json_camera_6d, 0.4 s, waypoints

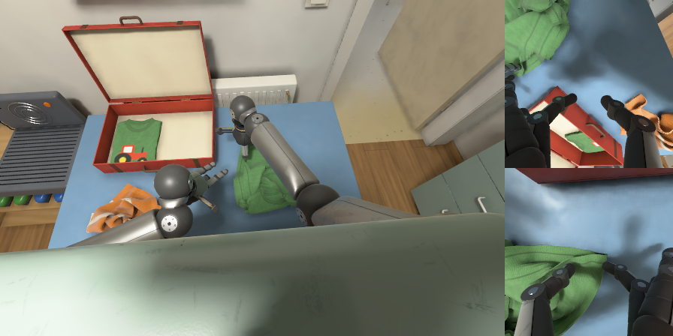R -31 -79 883, -1 42 91, -8 -91 42, 40, tips 0 -30 145, 23 102 129, 0 28 147, -23 99 132. L -169 76 700, -2 20 98, -65 74 -16, 36, tips 0 28 145, 23 -102 129, 0 -26 147, -23 -98 133. Base. Head -5 64. Camera 794, 0 -44 -90
{"right": {"position": [-0.031, -0.079, 0.883], "rotation": [-0.997, 0.067, -0.039, -0.077, -0.906, 0.416], "gripper": 0.040, "thumb": [0.000, -0.030, 0.145], "index": [0.023, 0.102, 0.129], "middle": [0.000, 0.028, 0.147], "ring": [-0.023, 0.099, 0.132]}, "left": {"position": [-0.169, 0.076, 0.700], "rotation": [0.760, 0.640, -0.113, -0.649, 0.743, -0.162], "gripper": 0.036, "thumb": [0.000, 0.028, 0.145], "index": [0.023, -0.102, 0.129], "middle": [0.000, -0.026, 0.147], "ring": [-0.023, -0.098, 0.133]}, "base": [0.000, 0.000, 0.000], "head": [-0.083, 1.115]}

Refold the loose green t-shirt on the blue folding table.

{"right": {"position": [-0.031, -0.070, 0.897], "rotation": [-0.997, 0.067, -0.039, -0.077, -0.906, 0.416], "gripper": 0.040, "thumb": [0.000, -0.030, 0.145], "index": [0.023, 0.102, 0.130], "middle": [0.000, 0.029, 0.147], "ring": [-0.023, 0.103, 0.129]}, "left": {"position": [-0.169, 0.076, 0.700], "rotation": [0.760, 0.640, -0.113, -0.649, 0.743, -0.162], "gripper": 0.036, "thumb": [0.000, 0.028, 0.145], "index": [0.023, -0.103, 0.129], "middle": [0.000, -0.026, 0.147], "ring": [-0.023, -0.102, 0.129]}, "base": [0.000, 0.000, 0.000], "head": [-0.083, 1.115]}
